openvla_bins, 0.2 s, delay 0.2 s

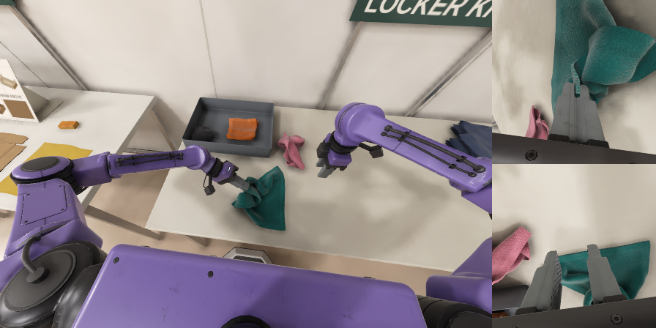R 253 17 552, -1 54 84, -12 83 -54, 31. L -4 84 634, 75 51 43, -61 29 74, 3. Base. Head 7 57. Camera 1485, 0 -54 -84

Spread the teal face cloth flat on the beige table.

128 128 128 128 128 128 84 127 131 133 126 134 121 0 128 128 128 128 128
